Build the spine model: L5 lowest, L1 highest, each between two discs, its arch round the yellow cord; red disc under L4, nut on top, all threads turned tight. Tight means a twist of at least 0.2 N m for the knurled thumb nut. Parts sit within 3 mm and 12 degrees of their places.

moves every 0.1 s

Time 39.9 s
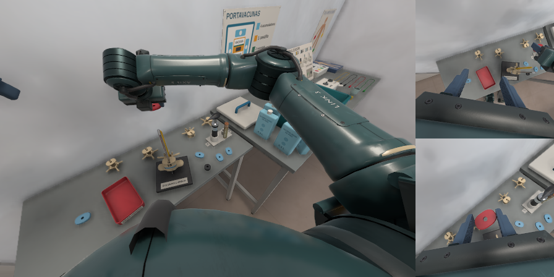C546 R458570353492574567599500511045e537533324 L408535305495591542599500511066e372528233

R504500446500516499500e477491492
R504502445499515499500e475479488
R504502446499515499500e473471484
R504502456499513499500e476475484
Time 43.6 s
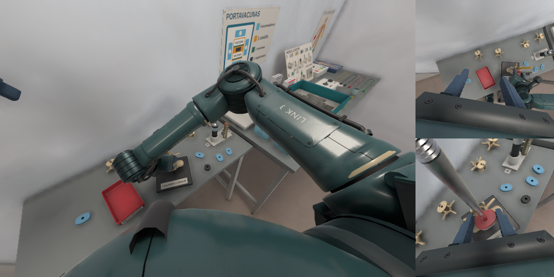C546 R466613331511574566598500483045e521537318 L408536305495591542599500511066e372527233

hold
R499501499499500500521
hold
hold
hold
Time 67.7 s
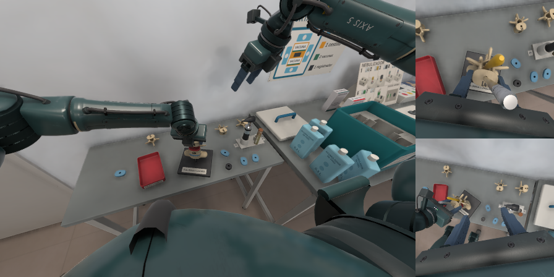C546 R532553357472591532575500566066e609525304 L491608342505591542599500487048e421537290

L501513500
hold
L500501500
hold
hold
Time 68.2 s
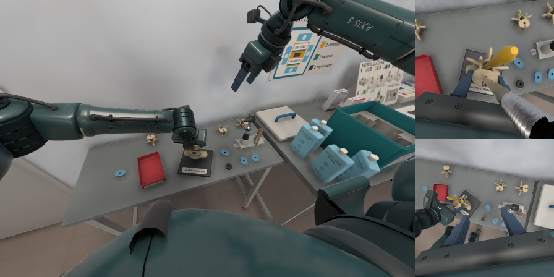C546 R532553357472591532575500566066e609525304 L491611342505591542599500487048e421539290

L501500500500500500518
hold
L500500500
hold
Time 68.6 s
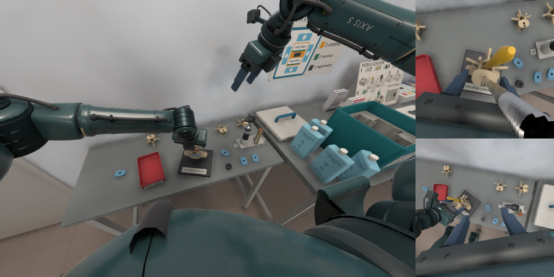C546 R532553357472591532575500566066e609525304 L491611342505591542599500487066e422539290

hold
hold
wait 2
L498496487e496491498
L494492474e486487494
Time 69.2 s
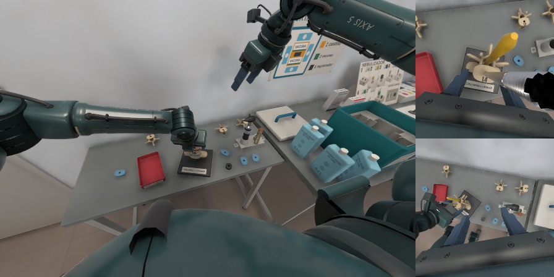C546 R532553357472591531575500566066e609524304 L490610338505591542599500487066e421537290

L479490472501498500500
L463491477501497500500
L451497486501496500500
L446502494501495500500
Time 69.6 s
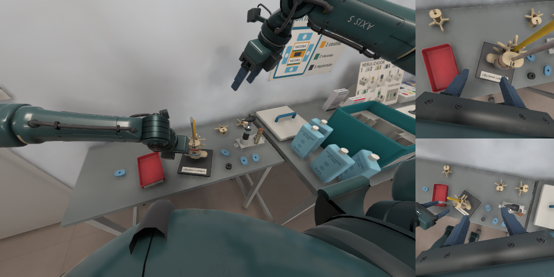C546 R532553357472591532575500566066e609524304 L473607330503590544600500492066e406533283

L446509497501495500500
L447515497501496500500
L448519496501496500500
L449520497501495500500
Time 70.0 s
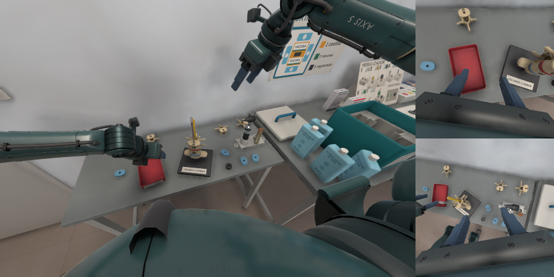C546 R532553357472591532575500566066e609525304 L453612329501589546600500498066e390536270

L448521497502495500500
L449521497502495500500e478506471
L449521496501495500500e482506472
L449521497501495501500e484507474
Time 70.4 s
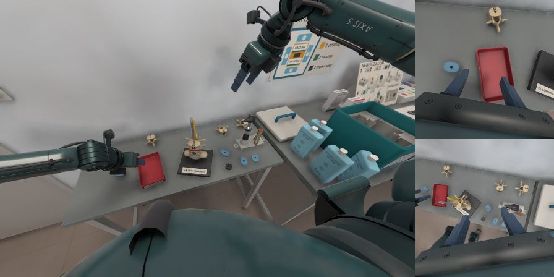C546 R532553357472591531575500566066e609524304 L427623327497588548600499507066e380540257

L449521497502495501500
L450519498502496500500
L459517497501496500500
L471512498501497500500
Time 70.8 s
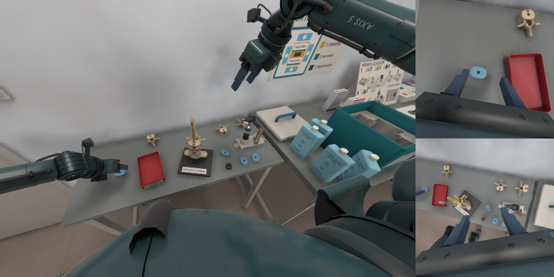C546 R532553357472591532575500566066e609525304 L408631326494587550599500513066e375543247

L485507499
L495502500
hold
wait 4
L501500500
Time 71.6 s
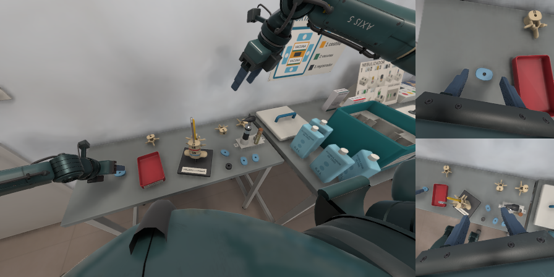C546 R532553357472591532575500566066e609525304 L406632326494586550599500513066e374544245

hold
hold
hold
L500508504500500500494
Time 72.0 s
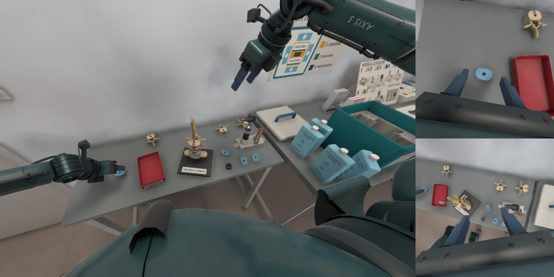C546 R532553357472591532575500566066e609525304 L406632326494586550599500513066e375544245

L501517507
L501521508500501501500
L501521507
L500516505
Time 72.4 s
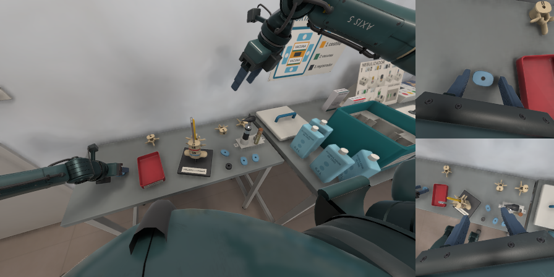C546 R532553357472591532575500566066e609524304 L406641329493587550599501513060e377548250

L500510503
L500505502
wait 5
L499500500
hold
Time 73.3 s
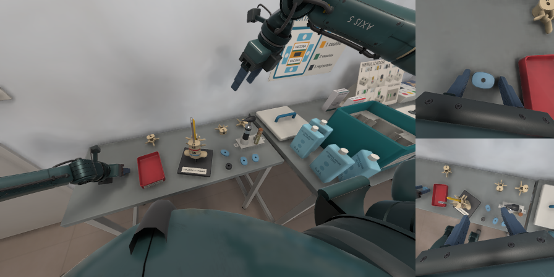C546 R532553357472591532575500566066e609525304 L406643330493586550599500513060e378550252

L499500500
hold
hold
L500500500500500500482
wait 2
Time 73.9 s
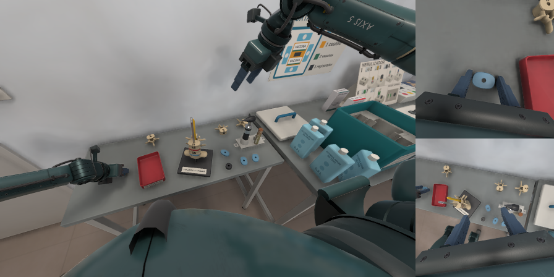C546 R532553357472591532575500566066e609525304 L406643330493586550599500513047e378550251

hold
hold
L500500500500500500496
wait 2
L503486500500500500505
L509472500
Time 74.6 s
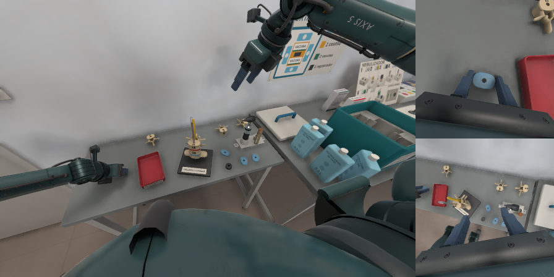C546 R532553357472591531575500566066e609524304 L406641330493586550599500513046e377549251

L521464502500502500500
L533462503500504500500
L540462504500504500500e505481513
Re500500500 L541462504499504500500e508480516
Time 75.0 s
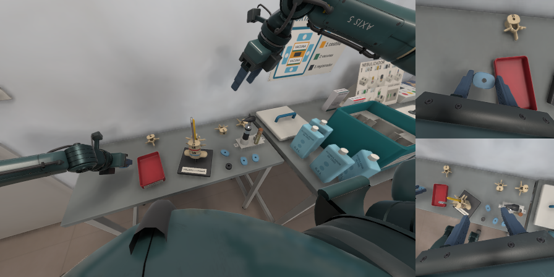C546 R532553357472591532575500566066e609524304 L417627331495586550600500509046e378541253

L541462504499504500500e510481517
L541463504500504499500e511482516
L541463504500503499500
L541462504500503500500
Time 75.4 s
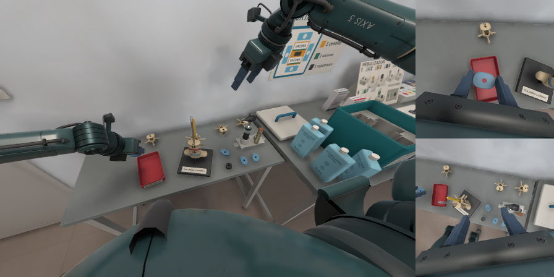C546 R532552357472591531575500566066e609524304 L437607333499587550600500503046e383532261

L541462503500504500500
L541463503500504500500
L541464504500504500500
L542465504500504500500
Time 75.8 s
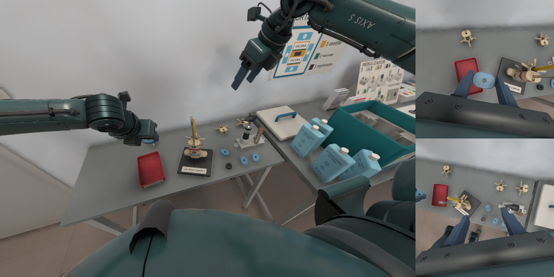C546 R532552357472591532575500566066e609524304 L455591334501587550600500497046e392524269

L544466504500504500500
L545468504500504500500e531479520
L546471504500504500500e533481519
L546474505500504499500e535485518
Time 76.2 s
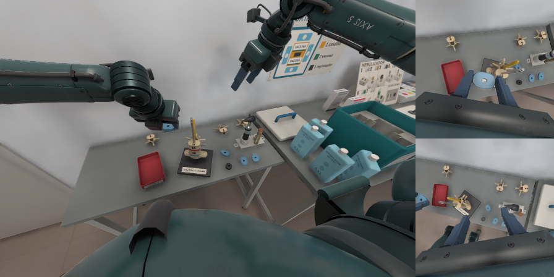C546 R531553357472591532575500566066e609525304 L475578336504587550600501491046e405516277

L539481504500503499500
L529486503501502500500
L515493501
hold
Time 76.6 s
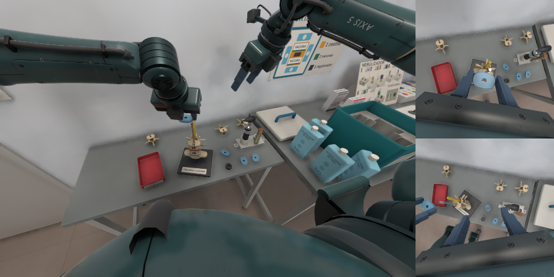C546 R532553357472591532575500566066e609525304 L487571337506587550599501488046e415513282

hold
hold
hold
L503501507
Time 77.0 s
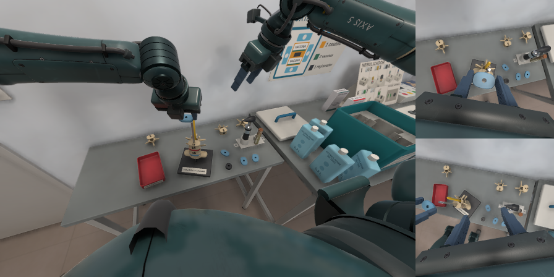C546 R532553357472591532575500566066e609525304 L487571337506586550599500488046e415513282

L506502513500501500500
L507502514
L506502513
L504503508
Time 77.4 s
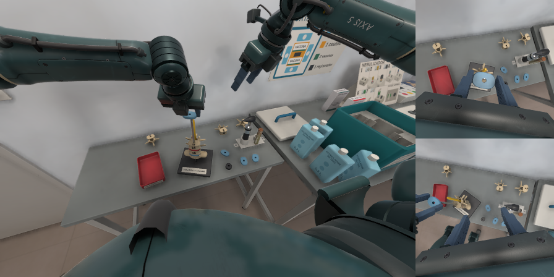C546 R532553357472591532575500566066e609525304 L490572343506587550599500487046e419515284

L501504503
L500504500
L500505499
L500506499
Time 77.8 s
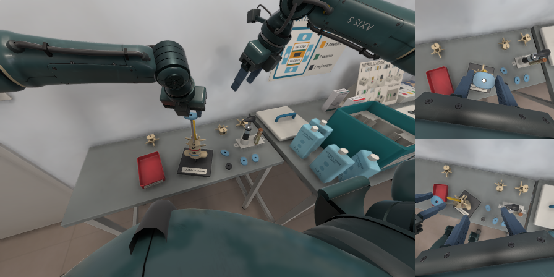C546 R532553357472591532575500566066e609525304 L491574343506586550599500487046e419516285

L500505500
L500503500
hold
hold
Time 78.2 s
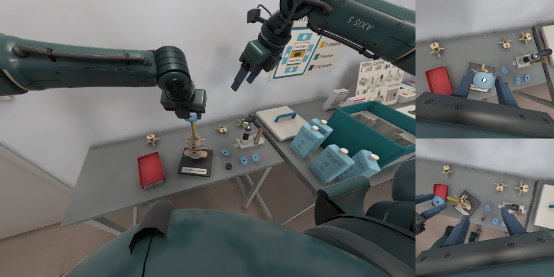C546 R532553357472591532575500566066e609525304 L491576343506586550599500487046e419516285

hold
L500511500
L500523500
L500531501
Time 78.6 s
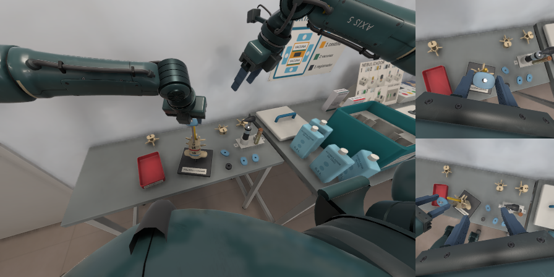C546 R532553357472591532575500566066e609525304 L491582343506586550599500487046e419519286

L500535501e502514505
L500536500
L500534500
L499533500
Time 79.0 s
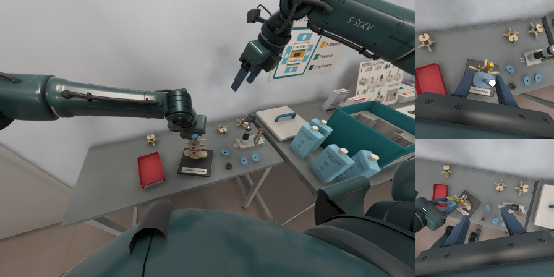C546 R532553357472591532575500566066e609525304 L491596343506586550599500487046e420526288

L500529500
L500522500
L500513500
L499506500
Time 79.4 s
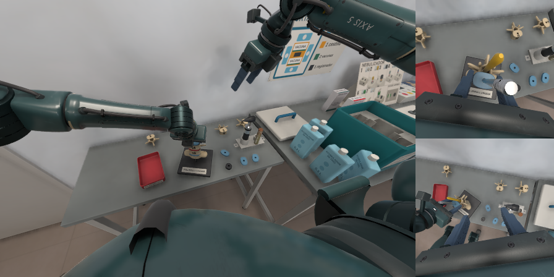C546 R532553357472591532575500566066e609525304 L491606343506586550599500487046e421532290

hold
L500500500
hold
L500500500500500500520
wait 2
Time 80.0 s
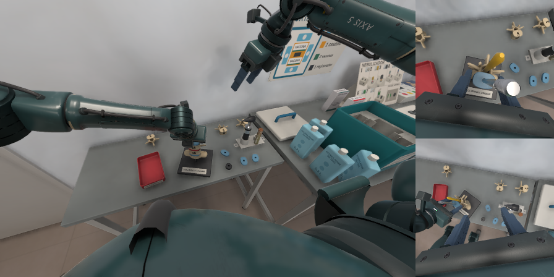C546 R532553357472591532575500566066e609525304 L491606343506586550599500487058e421532290

hold
hold
hold
R503500490 L498496488
